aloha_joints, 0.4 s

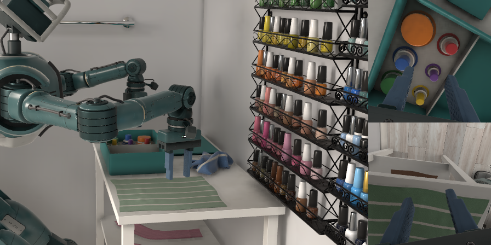R joints 89 58 -85 102 -89 94 -67, 457 -290 817, -2 0 -100, -94 -35 1, 44. L joints 60 65 -48 104 82 -106 48, 435 359 821, 0 -1 -100, 24 -97 1, 44. Torso joints 233. Base. Camera 129 -1767 1273, 22 95 -20, 98 -22 2
[1.050, 1.130, -0.843, 1.815, 1.424, -1.855, 0.832, 0.40, 1.545, 1.019, -1.484, 1.783, -1.560, 1.648, -1.162, 0.40, 0.233, 0.000, 0.000, 0.000]

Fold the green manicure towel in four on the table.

[1.177, 0.939, -1.006, 1.741, 1.391, -1.834, 0.557, 0.40, 1.517, 0.731, -1.505, 1.377, -1.616, 1.604, -0.988, 0.40, 0.235, 0.000, 0.000, 0.000]
